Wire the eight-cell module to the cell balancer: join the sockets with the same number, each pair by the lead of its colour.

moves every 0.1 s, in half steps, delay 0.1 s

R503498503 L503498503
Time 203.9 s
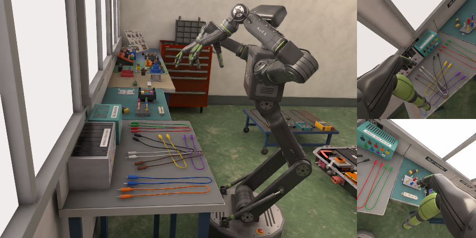C521 R516572637500600500401500512096t515488623i521606624m504606625r487607622l472604602e547535710 L530550543499600500599501488096t515512623i521394624m504394625r487393622l472396602e610542509

R503492503 L503492503
R503480503e500482497 L503478503e500484500
R502466501e500468497 L503466503e498470499
R502464501e498464496 L502464501e498468499
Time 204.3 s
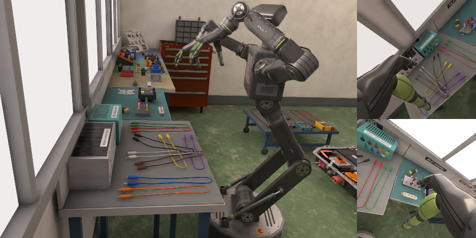C521 R516569637500600500401500512096t515488623i521606624m504606625r487607622l472604602e547533710 L530547543499600501599501488096t515512623i521394624m504394625r487393622l472396602e610541509

R503478503e498478496 L500476503e498482499
Re500490497
hold
hold
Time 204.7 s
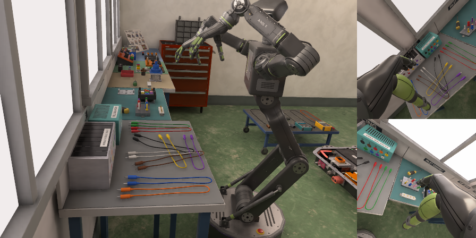C521 R516566637500600500401500512096t515488623i521606624m504606625r487607622l472604602e547528710 L530543543499600501599501488096t515512623i521394624m504394625r487393622l472396602e610536509

hold
B500502501
R502498501 L503498503 B501506503
B501511505
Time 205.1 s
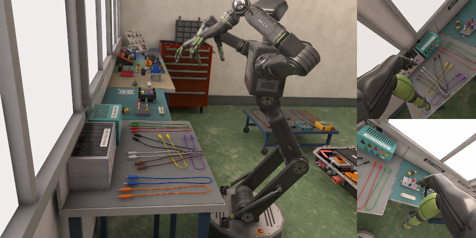C521 R516565636500600500401500511096t515488623i521606624m504606625r487607622l472604602e547528710 L530543542499600500599501489096t515512623i521394624m504394625r487393622l472396602e610536509

B501516507
B502521509
B502526512
B502531514
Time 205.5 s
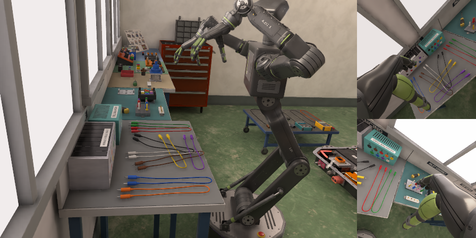C521 R515565626500600500400500509096t515488623i521606624m504606625r487607622l472604602e544528701 L531543533499600500600501491096t515512623i521394624m504394625r487393622l472396602e611536502

B503534515
B503538516
B503542519
B503545520
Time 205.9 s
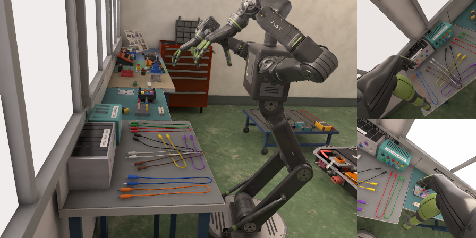C521 R512565606500600500400500504096t515488623i521606624m504606625r487607622l472604602e539528684 L533543513499600500600501496096t515512623i521394624m504394625r487393622l472396602e615536487

B503548522
B503551523
B504554524
B504556524
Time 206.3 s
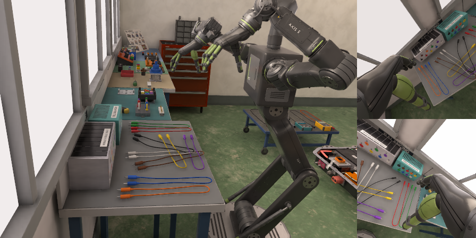C521 R511565577500600500400500498096t515488623i521606624m504606625r487607622l472604602e532528658 L538543486499600500600501502096t515512623i521394624m504394625r487393622l472396602e621536467

B504557525
B504558526
B504560527
B504561527
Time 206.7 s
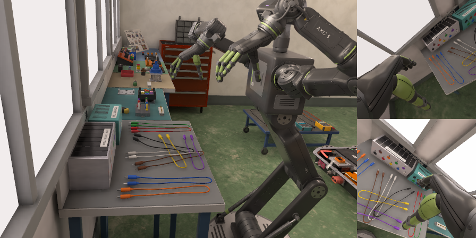C521 R512565544500600500401500490096t515488623i521606624m504606625r487607622l472604602e527528627 L546543456499600500599501510096t515512623i521394624m504394625r487393622l472396602e630536443

B504560527
B504560527
B504559527
B504558526
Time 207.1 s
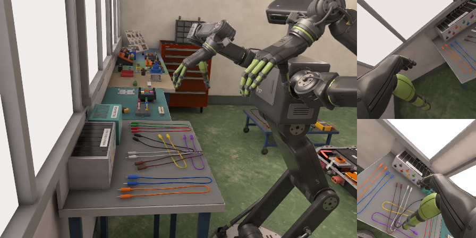C521 R516565509500600500402500482096t515488623i521606624m504606625r487607622l472604602e524528593 L557543424499600500598501518096t515512623i521394624m504394625r487393622l472396602e642536418

B504557525
B504555525
B503553524
B503550523
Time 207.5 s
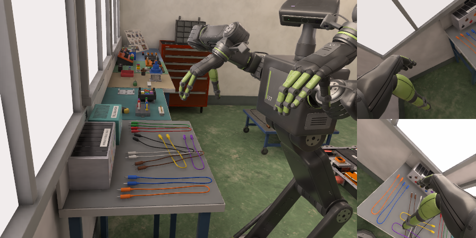C521 R522565477500600500403500474096t515488623i521606624m504606625r487607622l472604602e524528561 L570543395499600500597501526096t515512623i521394624m504394625r487393622l472396602e655536396

B503548521
B503544520
B503540518
B503536516
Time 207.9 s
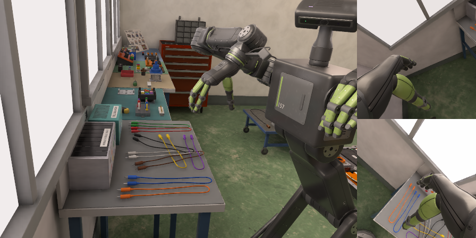C521 R529565451500600500405500468096t515488623i521606624m504606625r487607622l472604602e526528534 L582543373499600500595501532096t515512623i521394624m504394625r487393622l472396602e667536378

B503533514
B503529513
B502524511
B501519509
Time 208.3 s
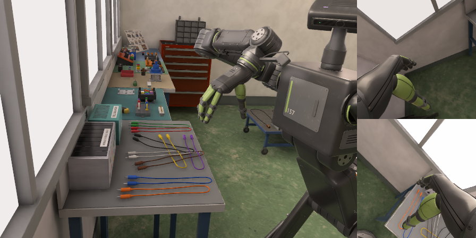C521 R534565434500600500407500464096t515488623i521606624m504606625r487607622l472604602e528528516 L590543358499600500593501536096t515512623i521394624m504394625r487393622l472396602e676536366

B501515506
B501510504
B501505502
hold
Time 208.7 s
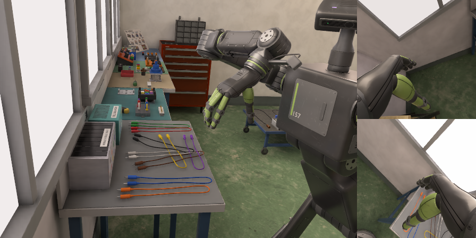C521 R537565427500600500407500463096t515488623i521606624m504606625r487607622l472604602e529528507 L595543352499600500593501537096t515512623i521394624m504394625r487393622l472396602e681536360

hold
hold
hold
hold
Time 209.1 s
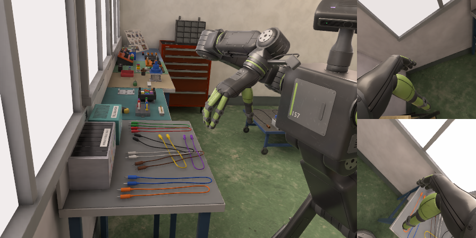C521 R537565428500600500407500463096t515488623i521606624m504606625r487607622l472604602e529528507 L594543352499600500593501537096t515512623i521394624m504394625r487393622l472396602e681536360

hold
hold
hold
hold
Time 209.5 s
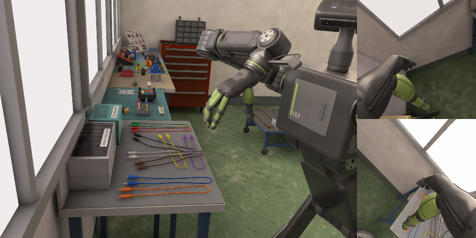C521 R537565427500600500407500463096t515488623i521606624m504606625r487607622l472604602e529528506 L594543351499600500593501537096t515512623i521394624m504394625r487393622l472396602e681536360

Rm500498500
Ri498500500m500481499r500489501l500498501
Ri496500500m500456485r500458494l502476507
Ri495500500m502445462r502437467l506446496
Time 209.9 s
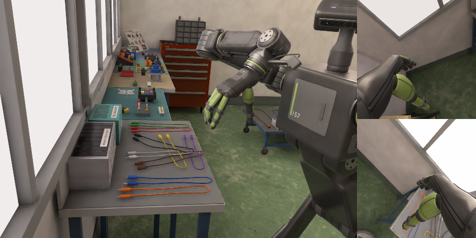C521 R537565427500600500407500463096t515488623i520606624m504594625r487600622l472602603e529528506 L594543352499600500593501537096t515512623i521394624m504394625r487393622l472396602e681536360

Rm502459456r503449447l507439468
Ri498500500m502482469r502476457l505461455
Rl501489465
Rm500499494l500501484
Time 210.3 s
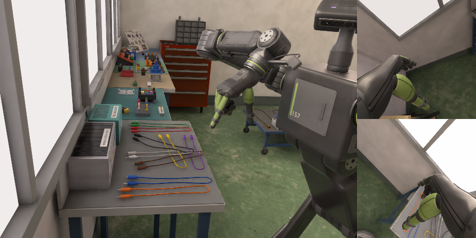C521 R537565427500600500407500463071t515488623i516605624m506544580r490539572l479537570e529528506 L594543352499600500593501537096t515512623i521394624m504394625r487393622l472396602e681536360

Rt500501500i500499500m500500495r500501495
R495500512499504502500t500512501i500489501l501500497e502494504 L493504508503500503500
R488506526497512500500t500514501i500488501e502482523 L480514514507502504500
R474512546493522499500t500515501i500485501e496486541 L461530524513504506500
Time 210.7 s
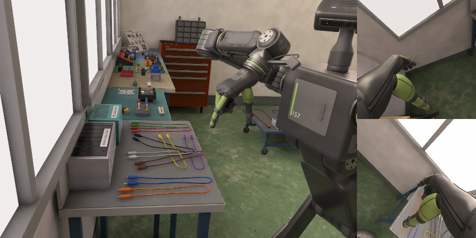C521 R536566428499600499406499465061t515495624i516598625m506544574r490540567l479539561e529527507 L593544352498600502593501537096t515512623i521394624m504394625r487393622l472396602e681537360

R461518567490530499500t500513500i500486500 L443546536519506511500
R455522577490536499500t500513500i500487500 L431554541524508515500
R455524577490538499500t500513500i500488500 L427556543525508516500
R456522576490538502500t500512500i500488500e499494562 L427558543528508516500
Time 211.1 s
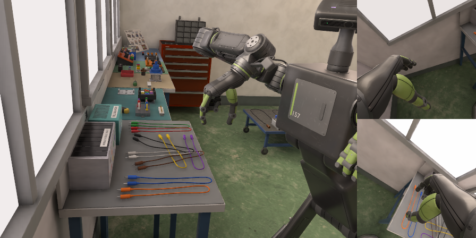C521 R528570442499600492401498488036t515512624i516581625m506544574r490540567l479539560e527527519 L580555360490598517594504533096t515512623i521394624m504394625r487393622l472396602e675544355

R456524576490536502500t500510500i500488500e504492564 L430558542528508516500
R458520577489536501500t500509500i500495500 L430558542525508516500
R458522577490538499500t500502500i500496500 L428558544525508516500
R455524577492538501500t500503500i499497500 L427558543528508516500
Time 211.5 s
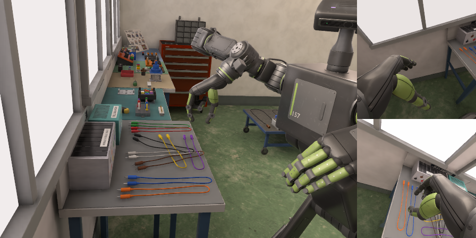C521 R518575457495599485401498515018t515524625i516570625m506544574r490540567l479539560e526528533 L564568369481591537596509528096t515512623i521394624m504394625r487393622l472396602e668554351

R453524576490538502500t500505499i500494499r500500499l500500499 L426560540528508516500
R455524577490538502500t502521494i503480494m500500498r500500497l500500498 L427560543525508516500
R458524577492538503500t501508498i501492498m500500499r500500499l500500499 L428560544525508516500
R459524578492536506500t501515495i502485495m500500497r500501498l500501498 L428560544527508515500
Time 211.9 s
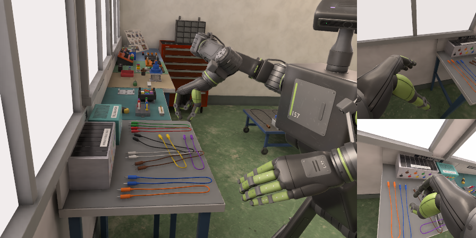C521 R507581473489597480410499543000t516536622i517556622m506544573r490540565l479539559e527534546 L547581378474578557596515524096t515512623i521394624m504394625r487393622l472396602e656570349

R456524579492536506500t499489503i498512503m500500502r500500501l500500501 L430562542527508515500
R456524576493538508500m500500502 L428560544525508516500
R458524574493538508500r500500502 L430560542525506516500
R458522574492538509500i499505501e514516539 L440550536521506513500
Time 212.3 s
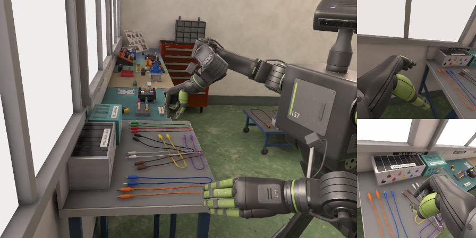C521 R497587489479595478425498566009t515529624i516564625m506544574r490540565l478539559e529540557 L531594388470562573595521521096t515512623i521394624m504394625r487393622l472396602e643590353

R458524574495538509500 L457534526515504510500
R459522573495538509500 L476518516509502505500
R462524572495538509500
R460522571494536510500 L502498501
